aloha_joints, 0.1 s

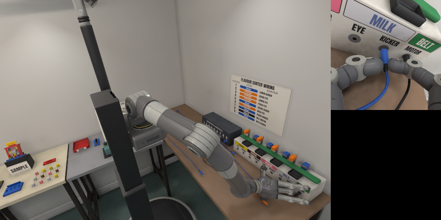R joints 79 91 27 86 -40 -52 59, 587 -482 45, 89 -29 -36, -10 -88 47, 5, tips 0 -16 158, 30 98 175, 0 13 160, -30 107 171. Torso joints 945. Base. Camera -148 -779 882, 36 82 -45, 88 -46 -14
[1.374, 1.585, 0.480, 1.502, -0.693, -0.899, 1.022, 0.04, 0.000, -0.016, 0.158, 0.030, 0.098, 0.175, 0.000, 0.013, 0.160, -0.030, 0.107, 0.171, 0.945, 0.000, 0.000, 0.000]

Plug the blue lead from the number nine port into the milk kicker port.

[1.374, 1.586, 0.481, 1.501, -0.692, -0.899, 1.021, 0.04, 0.000, -0.017, 0.158, 0.030, 0.098, 0.174, 0.000, 0.013, 0.160, -0.030, 0.108, 0.171, 0.945, 0.000, 0.000, 0.000]
